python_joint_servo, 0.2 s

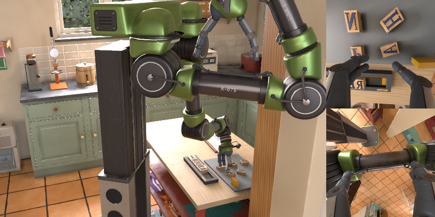R joints -1 78 129 -1 113 1, 263 -214 1634, 0 0 -100, 100 0 0, 126, tips 0 -75 146, 12 74 147, -12 74 147. L joints 75 5 75 27 -106 47, 218 558 883, -2 5 -100, 50 -86 -5, 51, tips 0 35 145, 12 -34 146, -12 -34 147. Torso joints 834. Base. Camera 342 -1084 1791, -26 91 -33, 96 27 -1
right.servo_j([-0.019, 1.362, 2.258, -0.013, 1.965, 0.009])
right.gripper.move(0.126)
right.move_thumb(0.000, -0.075, 0.146)
right.move_index(0.012, 0.074, 0.147)
right.move_middle(-0.012, 0.074, 0.147)
left.servo_j([1.309, 0.085, 1.314, 0.471, -1.849, 0.813])
left.gripper.move(0.051)
left.move_thumb(0.000, 0.035, 0.145)
left.move_index(0.012, -0.034, 0.146)
left.move_middle(-0.012, -0.034, 0.147)
torso.move(0.834)
base.move(0.000, 0.000, 0.000)

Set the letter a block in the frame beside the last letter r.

left.servo_j([1.277, 0.062, 1.343, 0.622, -1.667, 1.176])
left.move_thumb(0.000, 0.034, 0.145)
left.move_index(0.012, -0.033, 0.146)
left.move_middle(-0.012, -0.033, 0.147)
